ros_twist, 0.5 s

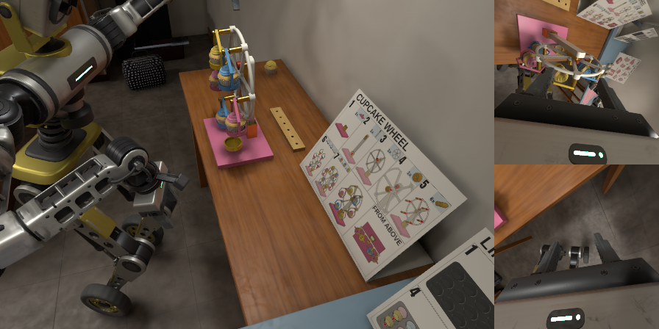R 388 -213 139, 17 18 -97, 20 -97 -14, 64. L 426 373 428, 26 -61 -75, 39 -64 66, 82. Base. Camera 670 -656 768, -15 70 -70, 98 21 0

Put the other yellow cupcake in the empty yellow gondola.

right_twist: {linear: {x: 0.000, y: 0.000, z: 0.000}, angular: {x: 0.00, y: 0.00, z: 0.00}}
right_gripper: {position: 0.064}
left_twist: {linear: {x: 0.057, y: 0.182, z: -0.144}, angular: {x: -0.03, y: -0.21, z: 0.18}}
left_gripper: {position: 0.082}
cmd_vel: {linear: {x: 0.000, y: 0.000}, angular: {z: 0.000}}
